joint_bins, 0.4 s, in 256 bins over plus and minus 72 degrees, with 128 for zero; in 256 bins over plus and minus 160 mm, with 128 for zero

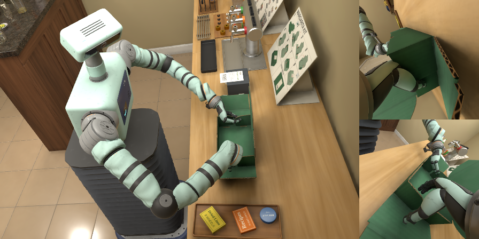R joints 49 48 -49 93 109 -73 -26, 474 -130 45, 0 1 -100, 7 100 0, 72, tips 12 -3 105, 17 81 106, 4 81 105. L joints 32 43 -48 104 31 -24 -42, 527 89 46, 88 -7 -47, 7 100 0, 0, tips 12 -33 104, 18 -42 105, 3 -43 104. Torso joints 256. Base. Camera 490 -917 1116, -15 69 -71, 98 4 -18

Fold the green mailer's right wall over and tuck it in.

133 135 131 137 132 125 135 227 128 128 128 128 128 128 128 128 128 128 128 128 128 128 128 128 0 128 128 128 128 128 128 128 128 128 128 128 128 128
